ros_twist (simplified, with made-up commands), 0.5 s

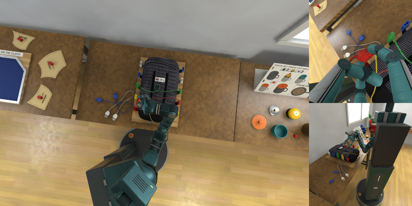R 136 390 307, -54 55 -64, 78 3 -63, 36, tips 0 30 106, 22 13 157, -21 12 157. Base. Camera 205 205 1524, 2 12 -99, 96 -28 -1

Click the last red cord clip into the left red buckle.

twist: {linear: {x: -0.080, y: -0.027, z: -0.171}, angular: {x: -0.68, y: 0.47, z: -0.03}}
gripper: {position: 0.021}
thumb: {thumb_x: 0.000, thumb_y: 0.000, thumb_z: 0.000}
index: {index_x: 0.000, index_y: 0.000, index_z: 0.000}
middle: {middle_x: 0.000, middle_y: 0.000, middle_z: 0.000}
cmd_vel: {linear: {x: 0.000, y: 0.000}, angular: {z: 0.000}}
